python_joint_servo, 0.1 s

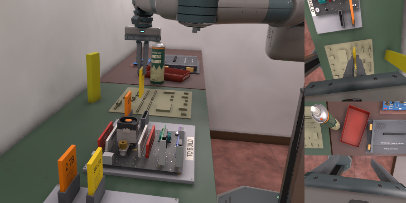R joints 104 59 -86 124 -75 99 -113, 474 -297 270, 0 0 -100, 0 -100 0, 128. L joints 89 51 -88 105 -90 91 -28, 594 298 154, 1 0 -100, 99 14 1, 8. Torso joints 777. Base. Camera 265 1342 411, 25 -91 -33, -96 -27 3
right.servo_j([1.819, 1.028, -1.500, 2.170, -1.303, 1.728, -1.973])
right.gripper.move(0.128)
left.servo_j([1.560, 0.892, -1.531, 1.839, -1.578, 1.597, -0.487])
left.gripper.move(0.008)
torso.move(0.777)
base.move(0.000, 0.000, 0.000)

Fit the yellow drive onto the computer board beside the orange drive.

right.servo_j([1.820, 1.027, -1.500, 2.170, -1.303, 1.729, -1.972])
left.servo_j([1.560, 1.042, -1.525, 1.883, -1.572, 1.604, -0.593])
left.gripper.move(0.000)
